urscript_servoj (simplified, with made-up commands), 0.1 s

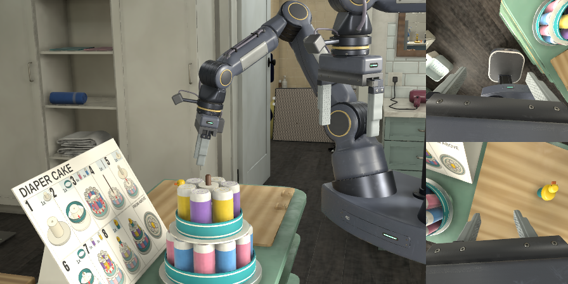R joints 72 20 65 109 -50 56 37, 423 -382 195, 20 -8 -98, -39 -92 0, 60. L joints -23 13 -1 85 -18 90 24, 416 161 375, 0 0 -100, 0 -100 0, 110. Torso joints 576. Base. Camera 1102 883 576, -48 -85 -23, -87 50 -2
right: servoj([1.2567, 0.3410, 1.1355, 1.8945, -0.8694, 0.9718, 0.6395])
right: rq_move(115)
left: servoj([-0.4083, 0.2218, -0.0177, 1.4806, -0.3176, 1.5774, 0.4110])
left: rq_move(0)
set_torso([0.576])
set_base([0.000, 0.000, 0.0000])

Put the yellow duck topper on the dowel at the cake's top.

right: servoj([1.4147, 0.3388, 1.1384, 1.8836, -0.8675, 0.8767, 0.4994])
left: servoj([-0.4088, 0.2219, -0.0175, 1.4795, -0.3184, 1.5785, 0.4115])
